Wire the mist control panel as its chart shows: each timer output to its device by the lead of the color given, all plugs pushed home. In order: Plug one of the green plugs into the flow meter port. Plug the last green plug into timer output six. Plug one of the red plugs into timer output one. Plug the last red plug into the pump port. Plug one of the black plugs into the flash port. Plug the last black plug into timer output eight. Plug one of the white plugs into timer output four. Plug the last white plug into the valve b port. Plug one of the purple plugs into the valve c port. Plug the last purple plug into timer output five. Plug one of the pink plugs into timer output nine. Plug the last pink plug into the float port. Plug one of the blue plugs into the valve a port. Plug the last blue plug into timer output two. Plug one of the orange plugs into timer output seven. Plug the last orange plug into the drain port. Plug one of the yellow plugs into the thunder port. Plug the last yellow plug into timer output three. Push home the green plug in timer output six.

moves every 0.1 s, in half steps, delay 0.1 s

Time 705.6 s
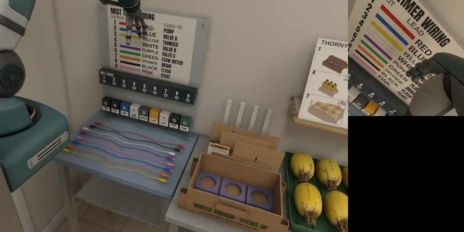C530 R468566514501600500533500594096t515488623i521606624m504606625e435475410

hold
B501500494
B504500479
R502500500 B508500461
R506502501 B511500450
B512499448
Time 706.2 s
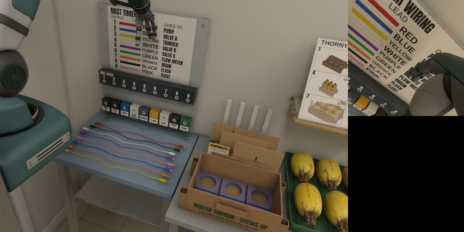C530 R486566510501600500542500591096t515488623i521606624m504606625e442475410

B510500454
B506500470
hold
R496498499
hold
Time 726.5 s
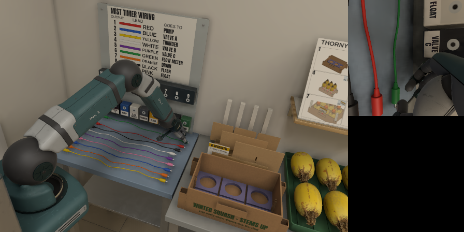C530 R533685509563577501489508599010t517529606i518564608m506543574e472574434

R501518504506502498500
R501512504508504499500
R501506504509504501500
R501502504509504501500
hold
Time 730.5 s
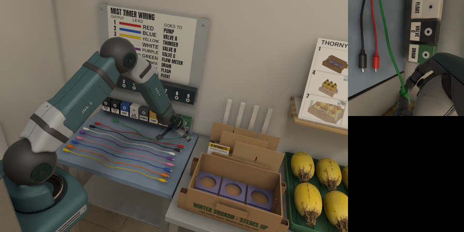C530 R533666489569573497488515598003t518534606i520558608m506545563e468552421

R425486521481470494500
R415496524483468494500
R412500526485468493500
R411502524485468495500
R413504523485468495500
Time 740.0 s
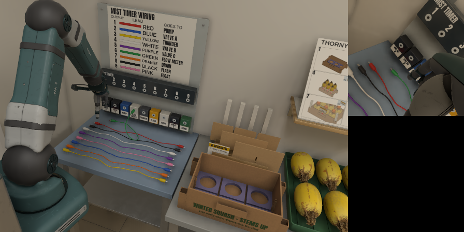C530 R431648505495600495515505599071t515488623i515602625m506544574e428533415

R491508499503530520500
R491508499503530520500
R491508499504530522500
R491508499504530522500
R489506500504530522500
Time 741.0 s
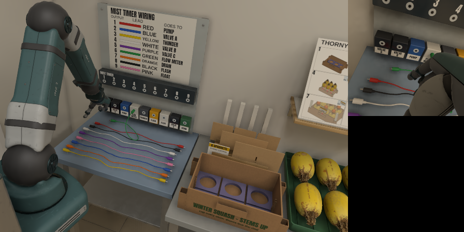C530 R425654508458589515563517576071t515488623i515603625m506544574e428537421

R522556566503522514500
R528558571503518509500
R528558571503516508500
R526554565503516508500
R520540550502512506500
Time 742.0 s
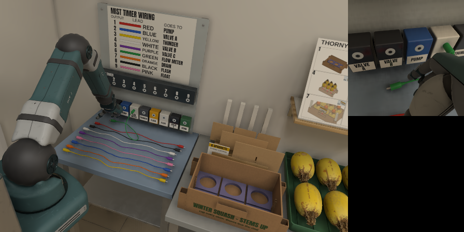C530 R433674533451582528576525560071t515488623i515603625m506544574e432559441

hold
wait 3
R497512510
R494524517500498500500
R490530519
R490528514
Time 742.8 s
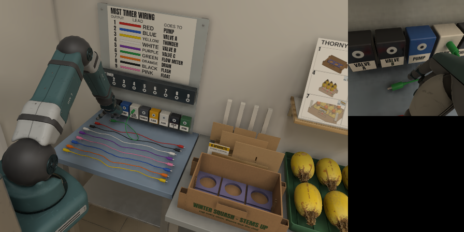C530 R432677535450582528576525560071t515488623i515603624m506544574e432562443

R491522503502498499500
R490516489
R490506478500498500500
R490500472t500511502i500493501
R491490476t500516500i500487501
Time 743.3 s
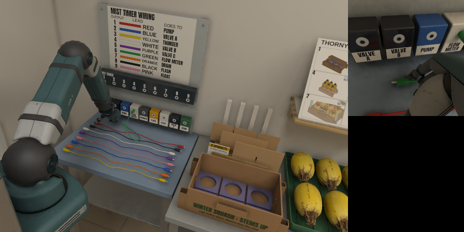C530 R429682534450582527575525562071t515488623i515604624m506544574e431565445

R494480483t500515498i500489500
R497472491t500511492i500494497
R498470494t500512485i500492488
R501480502501498497500t501510486i501489483
R504498505502494495500t501511490i501490485
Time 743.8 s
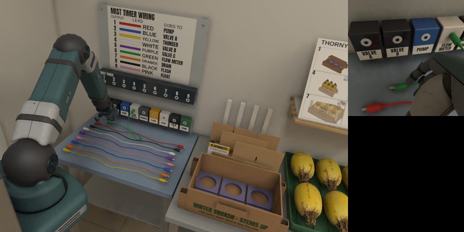C530 R428676530450582527574525562036t516513613i515583618m506544574e430558441

R505506507502494495500t501511496i501491493
R504506505502494495500t501512498i501490498
R504506505504494494500t500505500i500496500
R504506505504494494500t500501499i501497499m500500499
R504506505502494495500t500496500i501495500m500500501
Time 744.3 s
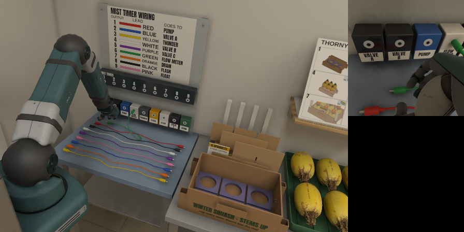C530 R429678531453584526572519567016t517526607i517570608m506544574e431560442

R505506507502496495500t501500500m500500501
R504506505504496494500t500502500
R504506505504494494500t500504500i500498500
R504508505502494495500t500504500
R506508504502494495500t501505498i501494498m500500498
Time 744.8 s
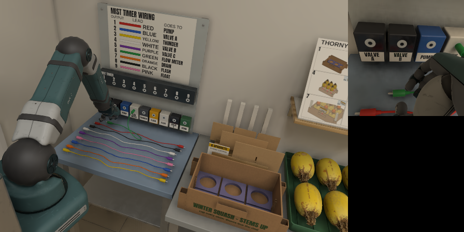C530 R430679533456586527569514571012t517527606i518565608m506544575e431562443

R506506504504494494500t500502500i500499500m500500499
R504504505504494494500t500503499i500496499m500500499
R505504507502494495500t500499501i499503501m500500501
R505506507502496495500
R504508505502496495500
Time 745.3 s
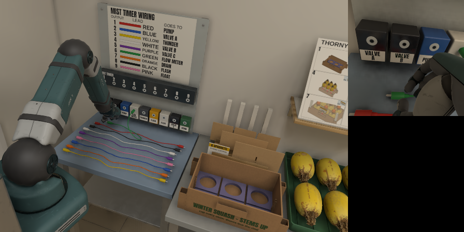C530 R432681535459587526566508575007t518531606i518562607m506544573e432564444

R505506502504494494500
R506506504504494494500
R504506505502496495500
R504506505502494495500
R504506505502494495500
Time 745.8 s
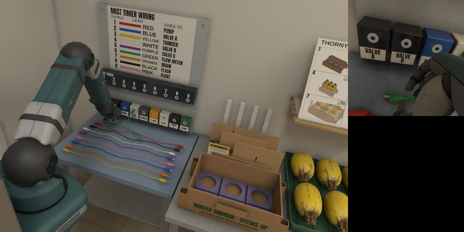C530 R433683536462588527562503578009t518530606i518564608m506544574e432566445

hold
R503500501502500499500
hold
hold
R498508505
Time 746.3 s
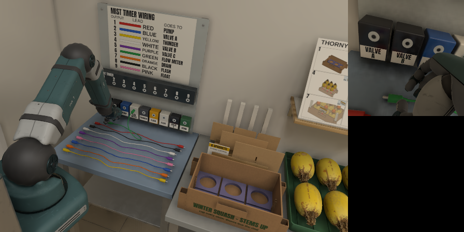C530 R434684537464589528560500580009t518530606i518564608m506544574e432567446

R496516512500498500500
R496522512
R496522508
R498520505
R499518503
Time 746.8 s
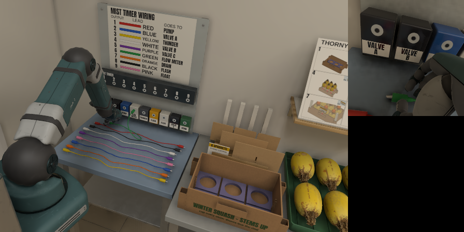C530 R433688539464589527560500580009t518530606i518564608m506544574e432572448

R500510500
hold
Rt500505500i501495500
hold
Ri501495500
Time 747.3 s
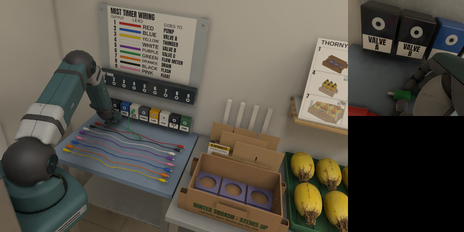C530 R433690539464589527560500580008t518531606i518563608m506544574e432574449

R500502500t500501500
Rt500504497i501494497m500500499
Rt501511494i502488493m500500497
Rt501517490i503483490
Rt501513493i502488493m500500497
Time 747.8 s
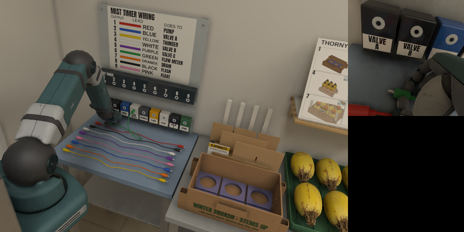C530 R433690539463589527560500580002t519534606i519558606m506544573e432574449

Rt500509496i501492497m500500497
Rt500507496i500493497m500500497
Rt500508496m500500497
Rm500500497
R501498496
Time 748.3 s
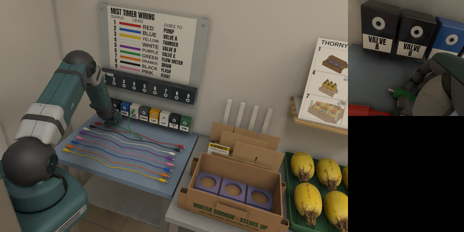C530 R433690539464589527560500580001t519534606i519557607m506544568e432574449

R497488486499502503500i501492497m500500497
R492472473
R485454459498504505500
R480442446496504508500m500501498
R480436439496504508500t500509496i502491496
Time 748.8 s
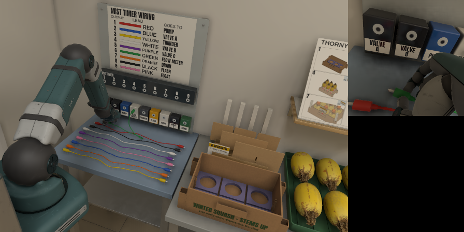C530 R431685533462588527561502579001t518534606i518557607m507544564e431566445

R479434437496506508500t500511494i502490494
R477434436495506508500t501513493i503488493
R477434436495504508500t501515491i502487492
R479432435495506508500t501517490i503486491
R486432439495508510500t502518489i503484490
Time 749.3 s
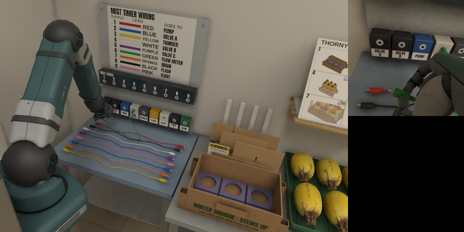C530 R425665514456586527565510575002t518534606i520557607m507545563e428542427

R506436451494516513500
R528444466491524516500
R544454482489528517500
R555464493491530516500
R561468497493530515500
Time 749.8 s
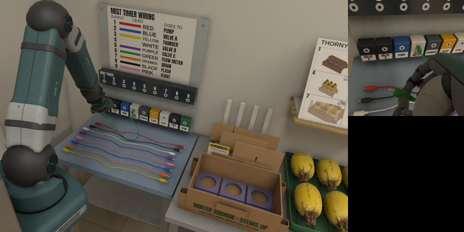C530 R431650505451581531577524560001t518535606i519557607m507545563e430532414

R561468499493530515500t502514492i502488493
R561468499493532515500t501511494i501490495
R563468496495532515500t501509495i502492496m500500499
R563466496494532513500t500508496i501493497
R563468496494532513500
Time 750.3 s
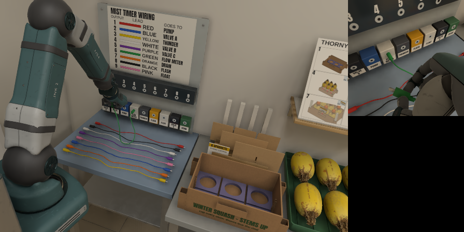C530 R445642504450577540586537535001t519535606i519557607m507545562e433530409

R563468498494532513500i501493496
R563468496494532513500t501509495i502492495m500500501
R563468496494532513500t501509496i502493496
R563468496495532515500t501509495i502492496
R562470501496532512500i501492496
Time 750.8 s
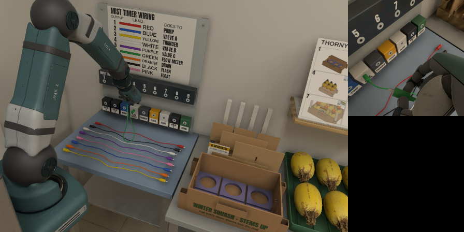C530 R463632504455572552586551503002t518534606i520557608m507545563e438529405

R562476505496532512500t501511494i501490494
R563490520494532513500t501513493i501488493
R560506536496530512500t502515492i502487493
R548528555497522510500t501517490i501485491
R536544564498514507500t502518489i502484490
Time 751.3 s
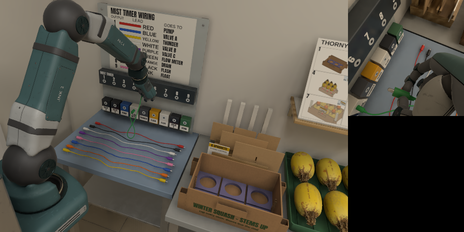C530 R479629511463570561576561477001t519535606i519557607m507545563e444535414

R527544563498510505500
R521534556499506503500
R516520543
R511508530
R506500517502502499500t501516491i503486491
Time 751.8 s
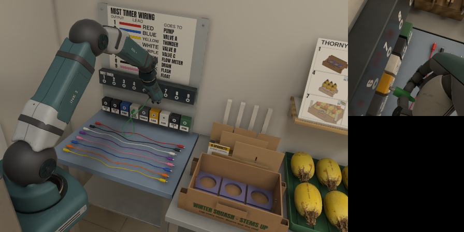C530 R485638525464570562572563471001t519535606i519557607m507545563e449545425

Rt501512494i502490494m500500499
Rt500508496i501493496
hold
hold
R501500502492494501500
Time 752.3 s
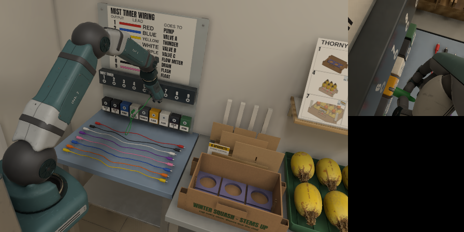C530 R486638527464569563572563471001t519535606i518557608m507545562e449546426

R504498505486490503500
R505498507484488504500
R502498506484488504500
R502498506
R503500508
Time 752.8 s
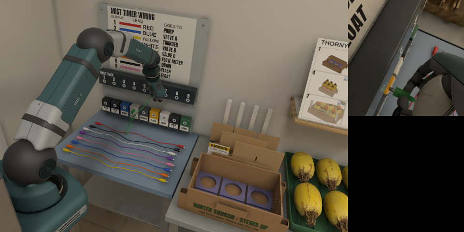C530 R486638528457575550573561470001t519535606i518557608m507545562e452552431

R503500508
R503500508
R503500508
R503500508t501509496i502491496m500500501
Rt501511494i502490494
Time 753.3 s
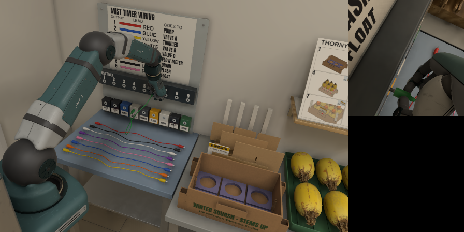C530 R487638529457575550573561470001t518535606i518557608m507545562e452553432

Rt502513493i502488493
Rt503514492i503486492
Rt503516491i503485491
Rt503518490i504484490
R503500508
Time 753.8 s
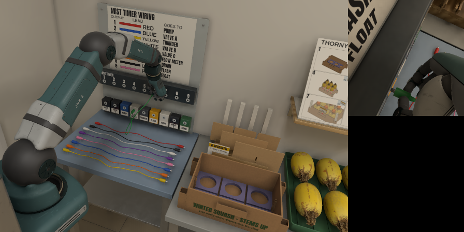C530 R487638530457575550573561470001t518535606i519557607m507545563e452554432

R502500510
R503500514
R504500516
R504500518
R505500519
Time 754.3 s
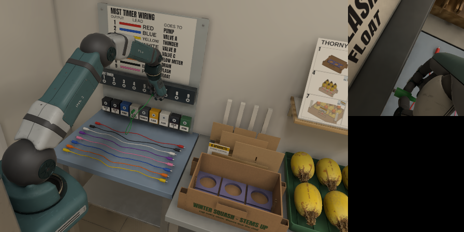C530 R487638531457575550573562470001t517536606i518557607m507545563e452555433

hold
hold
hold
R501498504
R499498498t503513493i503487493
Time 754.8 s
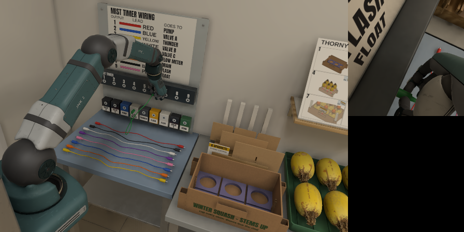C530 R488638532457575550573562470000t517536606i518557607m507545563e453556433

R499500496t501505498i501495498
Rt499499500i500501500
Rt499497500i500503500
Rt499496501i499503499
hold
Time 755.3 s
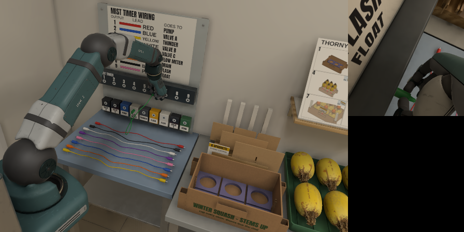C530 R488638531457575551573562470004t517533606i518559608m507545563e452555433

Rt500499499i500501500
Ri500502500m500499505
R499498498t501501499m500499506
R502492487t501500500m500500506
R500484472m500500506
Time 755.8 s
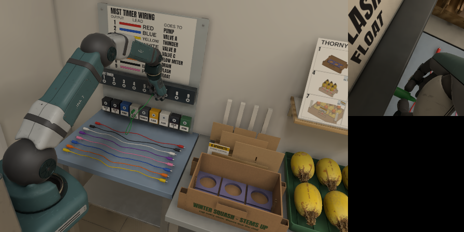C530 R487637530457575550573561470007t517531606i518563607m507544568e452554432

R499470458499498498500m500500505
R496458448501494497500
R486448437502488495500
R474444429504482492500m500500501
R456456431503476490500
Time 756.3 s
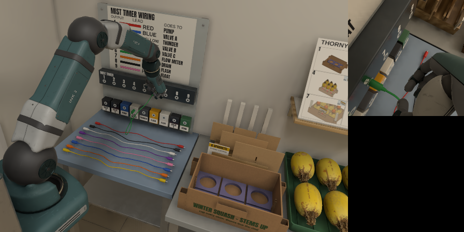C530 R484625515457576549578559478007t518531606i518563607m507544573e447538418

R440476441503470490500t500498500i500502500
R426508465501466491500
R419534487501466491500
R415546499503464490500
R411548502504464492500
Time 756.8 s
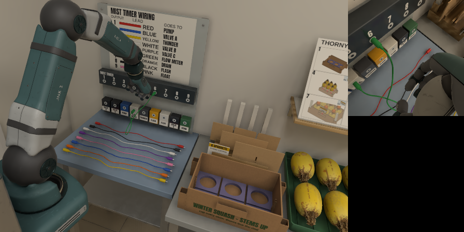C530 R464629506450579536586551506010t518529606i518565607m507544574e439531409

R411548502504466492500
R413550502504466492500
R413550502504466492500
R413548502504466492500
R411548502505466492500
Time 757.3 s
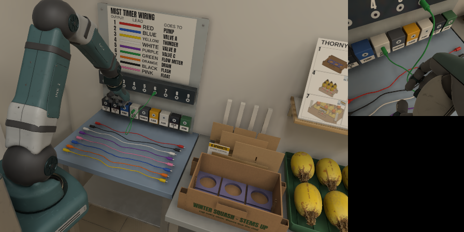C530 R443641506447582523583545533010t518529606i518565607m507544574e434532412

R411548502505466492500
R413548502505466492500
R413548502505466492500
R417552507505466492500
R425556517507466491500
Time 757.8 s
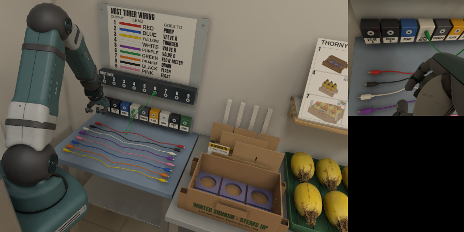C530 R418657506449586508569535563010t518529606i518565607m507544574e425537422

R450560537507472491500
R476564556507478491500
R499562568508486493500
R516558573506490494500
R523554570506492494500
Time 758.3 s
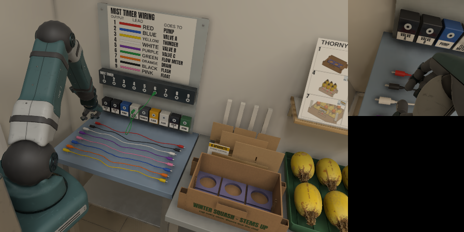C530 R412674521455589503558526578010t518529606i518565607m507544574e423553437

R526550565506494494500
R521538552505496496500
R517526534503498497500
R511512517
R506502504502500499500
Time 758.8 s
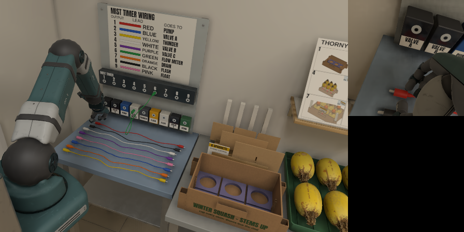C530 R416683532459591504555522581010t518529606i518565607m507544574e424565445

hold
hold
hold
hold
R503510509
R506522517
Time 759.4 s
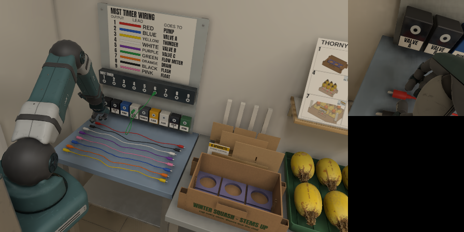C530 R417684533459591505555521581010t518529606i518565607m507544574e425566446

R507528514
R505526509501502502500
R504520505503504503500
R503510508505506502500
R503504509507504502500
